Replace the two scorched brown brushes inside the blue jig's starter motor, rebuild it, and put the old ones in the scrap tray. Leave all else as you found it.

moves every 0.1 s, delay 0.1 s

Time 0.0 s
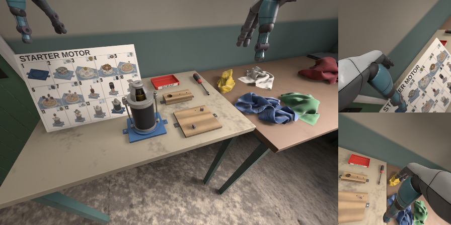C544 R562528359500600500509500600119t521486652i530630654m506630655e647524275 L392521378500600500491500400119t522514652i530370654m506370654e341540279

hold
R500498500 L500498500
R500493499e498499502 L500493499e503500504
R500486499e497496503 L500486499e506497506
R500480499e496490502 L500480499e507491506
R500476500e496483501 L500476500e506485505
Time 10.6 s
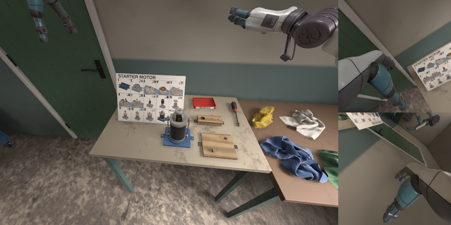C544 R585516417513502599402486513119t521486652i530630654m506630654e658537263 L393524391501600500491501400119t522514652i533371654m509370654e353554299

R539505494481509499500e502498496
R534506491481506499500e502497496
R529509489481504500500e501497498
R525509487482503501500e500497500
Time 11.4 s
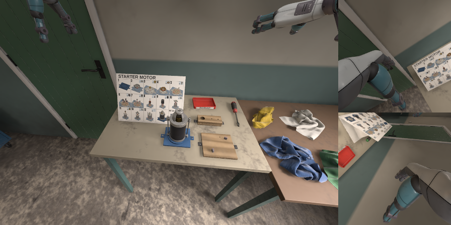C544 R611526408526553581405500531119t521486652i530630654m506630654e659536261 L393524391501600501491501400119t522514652i533371654m509370654e353554299

R511517487482500504500e497502506
R509520487483499504500
R507519487483499504500
R506518488484498504500
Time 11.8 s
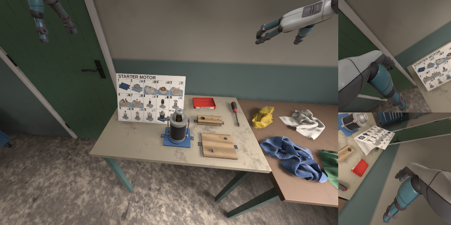C544 R615533402522570568404502529119t521486652i530630654m506630654e658536263 L393524391501600500491501400119t522514652i533371654m509370654e353554299

R504516489485498505500e495504510
R503516490486498504500e495506510
R503514490487499504500e496504508
R502512490489499503500e497503506
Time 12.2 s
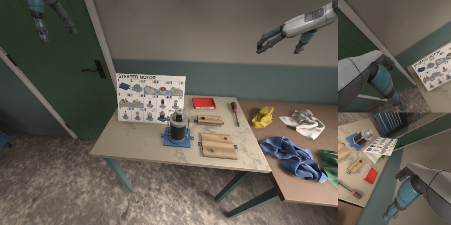C544 R617541397515584553403502526119t521486652i530630654m506630654e656538266 L393524391501600501491501400119t522514652i533371654m509370654e353554299

R502509491490499503500
R501509492491498503500
R501507493492498503500
R501506495494499502500
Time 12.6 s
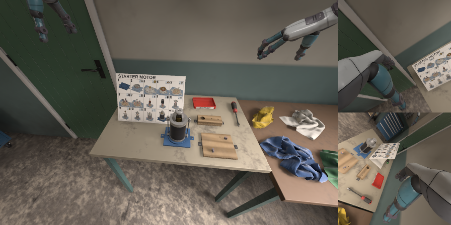C544 R617545392510591540403501523119t521486652i530630654m506630654e655538268 L393524391501600501491501400119t522514652i533371654m509370654e353553299

R501504496496500501500
R500503497497499501500
R500502498498499501500
hold
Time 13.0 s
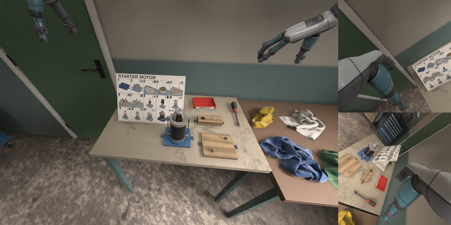C544 R617548390508594534402500522119t521486652i530630654m506630654e655539269 L393524391501600500491501400119t522514652i533371654m509370654e353554299

R500500500
hold
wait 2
Ri499500500m500494500
Ri496500500m500465495
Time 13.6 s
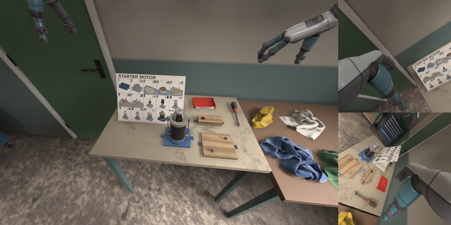C544 R617548390507594534402500521119t521486652i530630654m506629654e655539270 L393524391501600501491501400119t522514652i533371654m509370654e353554299

Ri494500499m501436471
Ri493500499m502437449
Rm503463447
Rm502487467
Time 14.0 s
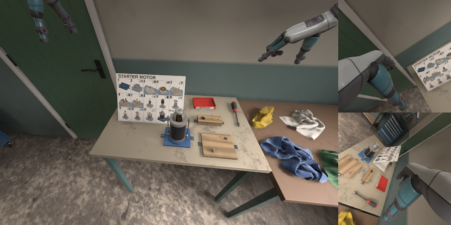C544 R617548390507594534402500521088t521486652i523629653m507560615e655539270 L393524391501600501491501400119t522514652i533371654m509370654e353554299

hold
hold
Rm500500499
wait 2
R501507503t500501500i500495502 L504507498500501499500i500503501m500501500e494498493
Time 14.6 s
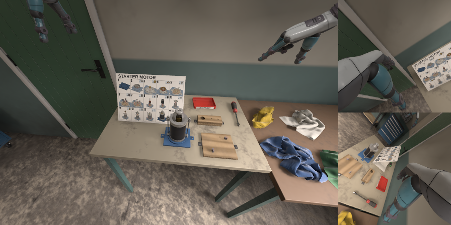C544 R617548390507594534402500521085t521486652i522630653m509554593e655539270 L393524391501600501491501400119t522514652i533371654m509370654e353554299

R501516507t500504501i500489502 L509516495499503499500t500496501i500507501m500504500e488499485
R502531514t500507502i500486502 L516530490499506498500t500493501i500510501m500508500e486509480
R502542520t500509501i500487500 L524541487499508496500t500490501i500510500m500510500e488520479
R502554525t500511501i500489500 L529551485498509495500t500490500i500510499m500511500e489525478
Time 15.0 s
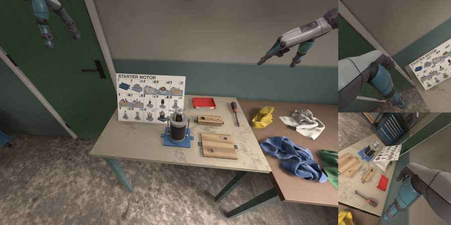C544 R618556394507594534402500521074t522491653i522616655m509554593e653543272 L398532389502600500485500401110t522508653i533380655m509376654e348557292

R503557527t500511500i500490500 L531555484497510494500t500490500i500504500m500511500
R503559527t500510500i500490500 L532557483497510494500t500495500i501504500m500505500
R503558526500500499500t500509500i500489500 L532556482497510494500t500495500i501503500m500505500
R503557527t500509500i500496500 L532555482498511494500t500494501i500504500m500502500
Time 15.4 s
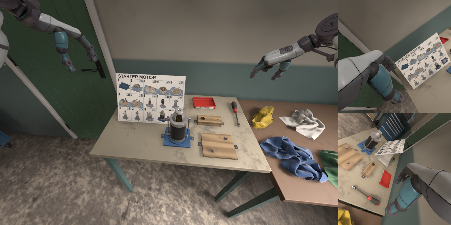C544 R619577403507594533402499521055t522504654i522605655m509554593e650549276 L409552383508600496473498404091t522498653i533386655m509387654e345565285

R503558527t500509500i500495500 L532556483498511494500t500480500i499509500m500509499
R503558527t500509500e480521521 L533557483497511494500t500499500i500501500m500501500
R503558527t500498500i500499500e478518522 L533557483497510494500i500498500
R503554526t500508499i501488499m500500498e476517523 L533556483498510495500e504530486
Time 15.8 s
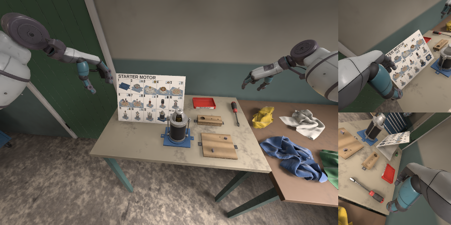C544 R621603416507594533402500521040t522515654i522597655m509554593e640560288 L425577374515598491457498410075t522488654i533393655m509392654e343577275

R502549522t500500499i500499500m499500500e475517523 L532557482498510495500m500499500e508534488
R501536517t500504500m500500501e480512517 L532556482497511495500
R501523511t499502500m500500501 L532555483497511494500
R501509505 L530552483498510495500
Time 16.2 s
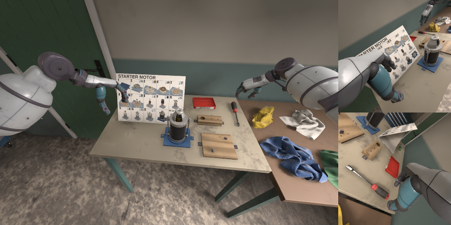C544 R621620424507594533402500521037t522517653i522594655m508554593e632565294 L436597368519597486446498416084t522494653i534390655m509390654e346587271

R501503501t500502500 L528548484498509495500
L521535488499506496500
L514524493499504498500
L506511497500502499500
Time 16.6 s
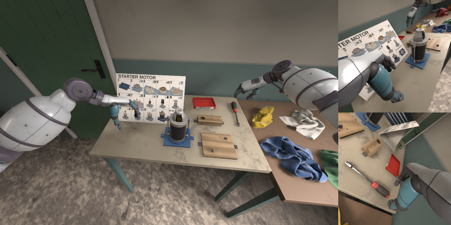C544 R622623425508594533402500522035t521520653i522596655m508554593e631566296 L448616362523595480436500423084t522494653i534390655m509390654e350597268

L502504499
hold
hold
R498506501t500502500i500498500
